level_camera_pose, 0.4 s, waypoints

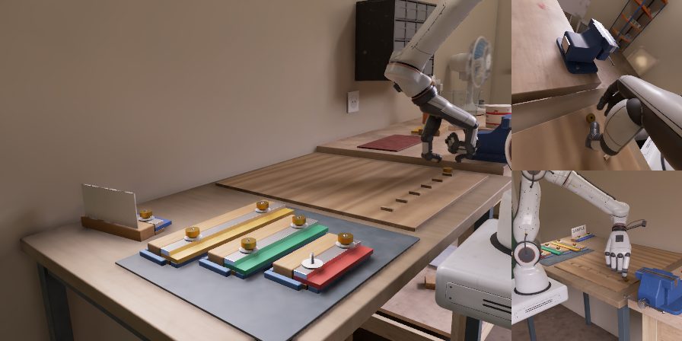R 513 279 1137, 0 100 0, 100 0 -5, 18, tips 24 39 154, 24 95 157, 8 61 105, -14 57 94, -30 55 84. Camera 317, -1 24 97, 100 4 0
R628570534500600500600500495018t500500500i500500500m500500500r500500500l500500500

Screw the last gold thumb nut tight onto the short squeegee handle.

R629577534499600499600501495018
